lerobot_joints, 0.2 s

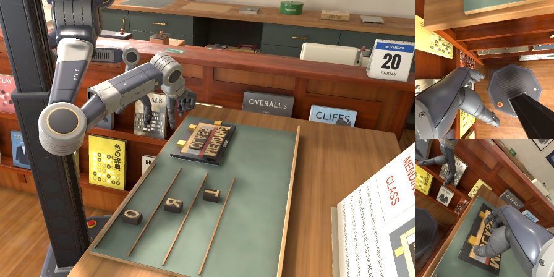R joints 90 53 -106 125 71 -66 -31, 323 -150 123, 0 3 -100, 42 91 3, 39, tips 15 9 125, 15 84 126, 6 43 74, -10 42 64, -22 40 58. L joints 20 -42 -15 125 0 -80 0, 163 126 -9, -52 -22 -82, -84 -4 54, 96, tips 15 12 123, 21 -106 124, 4 -106 125, -13 -107 122, -28 -104 102. Torso joints 672. Base. Camera 263 -1153 645, 13 85 -51, 99 -14 3
{"right_j1.pos": 89.7, "right_j2.pos": 53.1, "right_j3.pos": -106.0, "right_j4.pos": 124.5, "right_j5.pos": 70.6, "right_j6.pos": -65.6, "right_j7.pos": -31.1, "right_grip.pos": 41, "right_thumb_x.pos": 15.2, "right_thumb_y.pos": 9.1, "right_thumb_z.pos": 124.7, "right_index_x.pos": 15.1, "right_index_y.pos": 83.9, "right_index_z.pos": 125.6, "right_middle_x.pos": 6.1, "right_middle_y.pos": 43.3, "right_middle_z.pos": 73.9, "right_ring_x.pos": -10.3, "right_ring_y.pos": 41.7, "right_ring_z.pos": 64.1, "right_little_x.pos": -21.6, "right_little_y.pos": 39.7, "right_little_z.pos": 57.6, "left_j1.pos": 19.7, "left_j2.pos": -42.2, "left_j3.pos": -15.2, "left_j4.pos": 124.8, "left_j5.pos": -0.4, "left_j6.pos": -79.8, "left_j7.pos": 0.4, "left_grip.pos": 100, "left_thumb_x.pos": 15.1, "left_thumb_y.pos": 12.0, "left_thumb_z.pos": 123.1, "left_index_x.pos": 21.1, "left_index_y.pos": -105.7, "left_index_z.pos": 124.2, "left_middle_x.pos": 4.0, "left_middle_y.pos": -106.2, "left_middle_z.pos": 125.3, "left_ring_x.pos": -12.5, "left_ring_y.pos": -106.9, "left_ring_z.pos": 121.5, "left_little_x.pos": -28.1, "left_little_y.pos": -104.4, "left_little_z.pos": 102.2, "t1.pos": 672.4, "forward.pos": 0.0, "left.pos": 0.0, "turn_left.pos": 0.0}

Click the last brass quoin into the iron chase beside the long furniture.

{"right_j1.pos": 88.8, "right_j2.pos": 54.9, "right_j3.pos": -101.9, "right_j4.pos": 129.6, "right_j5.pos": 72.4, "right_j6.pos": -69.0, "right_j7.pos": -26.1, "right_grip.pos": 41, "right_thumb_x.pos": 15.5, "right_thumb_y.pos": 8.7, "right_thumb_z.pos": 124.8, "right_index_x.pos": 15.1, "right_index_y.pos": 84.1, "right_index_z.pos": 125.6, "right_middle_x.pos": 5.9, "right_middle_y.pos": 43.2, "right_middle_z.pos": 73.3, "right_ring_x.pos": -10.3, "right_ring_y.pos": 40.7, "right_ring_z.pos": 65.1, "right_little_x.pos": -21.9, "right_little_y.pos": 39.8, "right_little_z.pos": 59.0, "left_j1.pos": 19.7, "left_j2.pos": -42.2, "left_j3.pos": -15.2, "left_j4.pos": 124.8, "left_j5.pos": -0.4, "left_j6.pos": -79.8, "left_j7.pos": 0.4, "left_grip.pos": 100, "left_thumb_x.pos": 15.1, "left_thumb_y.pos": 12.0, "left_thumb_z.pos": 123.1, "left_index_x.pos": 21.1, "left_index_y.pos": -105.7, "left_index_z.pos": 124.2, "left_middle_x.pos": 4.0, "left_middle_y.pos": -106.2, "left_middle_z.pos": 125.3, "left_ring_x.pos": -12.5, "left_ring_y.pos": -106.9, "left_ring_z.pos": 121.5, "left_little_x.pos": -28.1, "left_little_y.pos": -104.4, "left_little_z.pos": 102.2, "t1.pos": 672.4, "forward.pos": 0.0, "left.pos": 0.0, "turn_left.pos": 0.0}
